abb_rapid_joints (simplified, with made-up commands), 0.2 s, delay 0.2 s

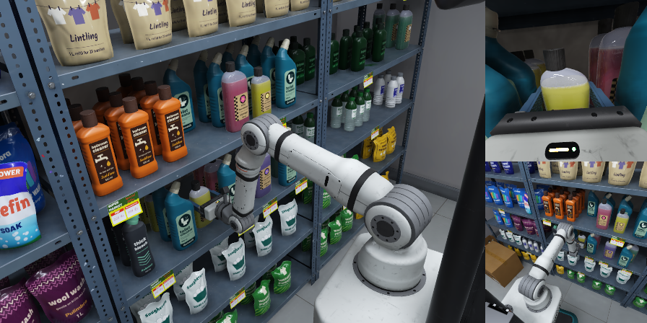R joints 8 72 96 0 -78 0, 781 -106 121, 99 -14 -1, -14 -99 0, 83. Torso joints 592. Base. Camera -80 721 921, 54 -69 -49, -81 -58 -6
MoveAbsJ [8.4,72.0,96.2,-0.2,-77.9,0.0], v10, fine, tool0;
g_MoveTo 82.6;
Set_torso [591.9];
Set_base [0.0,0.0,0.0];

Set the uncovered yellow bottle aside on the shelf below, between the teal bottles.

MoveAbsJ [8.5,72.2,96.1,-0.3,-78.0,0.0], v10, fine, tool0;
g_MoveTo 99.6;
Set_base [0.1,0.0,0.0];
